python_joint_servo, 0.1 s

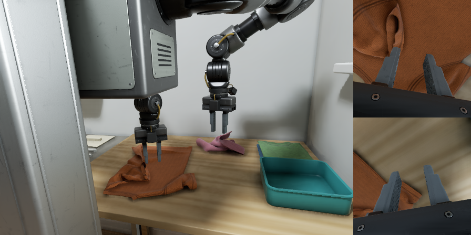R joints 99 32 -125 120 -60 -7 14, 430 -240 162, 0 0 -100, -34 -94 1, 34. L joints 79 -8 -118 106 -67 -17 51, 329 -11 71, 0 0 -100, 47 -88 0, 35. Torso joints 846. Base. Camera -300 -298 388, 93 28 -24, 28 -96 -5
right.servo_j([1.733, 0.553, -2.181, 2.095, -1.050, -0.126, 0.243])
right.gripper.move(0.034)
left.servo_j([1.384, -0.140, -2.055, 1.848, -1.171, -0.299, 0.892])
left.gripper.move(0.035)
torso.move(0.846)
base.move(0.000, 0.000, 0.000)

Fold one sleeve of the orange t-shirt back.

left.servo_j([1.415, -0.104, -2.049, 1.874, -1.169, -0.282, 0.829])
